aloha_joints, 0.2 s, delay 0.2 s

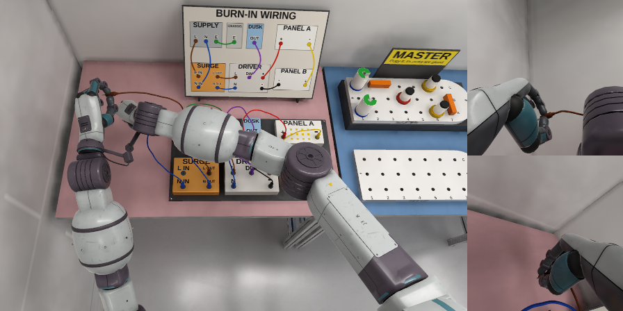R joints 85 -6 -84 52 43 -56 30, 860 269 121, 15 -16 -98, 83 55 4, 0, tips 22 47 153, 33 64 154, 9 69 155. L joints 35 24 2 102 36 -33 17, 847 319 341, 79 -38 -49, -59 -24 -77, 0, tips 25 -45 133, 29 -70 136, 9 -56 78. Torso joints 551. Base. Camera 216 198 1201, 38 -18 -91, -28 -96 7
[0.619, 0.417, 0.033, 1.785, 0.628, -0.569, 0.289, 0.00, 0.025, -0.045, 0.133, 0.029, -0.070, 0.136, 0.009, -0.056, 0.078, 1.488, -0.098, -1.458, 0.912, 0.751, -0.986, 0.520, 0.00, 0.022, 0.047, 0.153, 0.033, 0.064, 0.154, 0.009, 0.069, 0.155, 0.551, 0.000, 0.000, 0.000]

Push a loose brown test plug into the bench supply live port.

[0.544, 0.269, 0.075, 1.783, 0.462, -0.425, 0.274, 0.00, 0.026, -0.058, 0.126, 0.030, -0.057, 0.128, 0.009, -0.056, 0.078, 1.487, 0.043, -1.482, 1.094, 0.773, -1.025, 0.556, 0.00, 0.022, 0.055, 0.151, 0.032, 0.061, 0.153, 0.009, 0.064, 0.152, 0.552, 0.000, 0.000, 0.000]
